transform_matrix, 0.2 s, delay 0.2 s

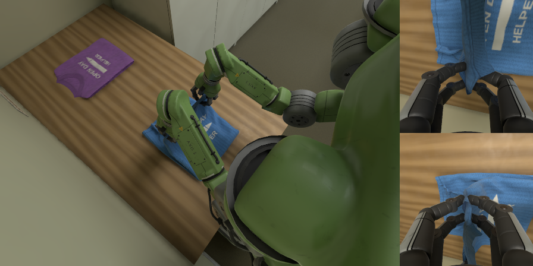R 429 -84 884, 23 1 -97, -97 -3 -23, 0, tips 19 -8 143, 18 8 143, -18 8 144, -18 -8 144. L 422 114 883, 23 1 -97, -97 -4 -23, 0, tips 18 8 144, 18 -6 144, -18 -7 144, -18 9 145. Base. Camera 136 287 1576, 26 -32 -91, -76 -65 1
right matrix: 0.032 -0.973 0.227 0.429 -0.999 -0.032 0.006 -0.084 0.001 -0.227 -0.974 0.884; gripper: 0.000; thumb: 0.019 -0.008 0.143; index: 0.018 0.008 0.143; middle: -0.018 0.008 0.144; ring: -0.018 -0.008 0.144
left matrix: 0.037 -0.974 0.225 0.422 -0.999 -0.037 0.006 0.114 0.002 -0.225 -0.974 0.883; gripper: 0.000; thumb: 0.018 0.008 0.144; index: 0.018 -0.006 0.144; middle: -0.018 -0.007 0.144; ring: -0.018 0.009 0.145
base: 0.000 0.000 0.000

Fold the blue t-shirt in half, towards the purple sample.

right matrix: 0.033 -0.982 0.188 0.440 -0.999 -0.033 0.002 -0.084 0.004 -0.188 -0.982 0.873; thumb: 0.019 0.015 0.130; index: 0.018 -0.026 0.121; middle: -0.018 -0.026 0.120; ring: -0.018 0.027 0.120
left matrix: 0.037 -0.982 0.186 0.433 -0.999 -0.038 0.003 0.115 0.004 -0.186 -0.983 0.872; thumb: 0.018 -0.016 0.129; index: 0.018 0.028 0.120; middle: -0.018 0.029 0.119; ring: -0.018 -0.029 0.119
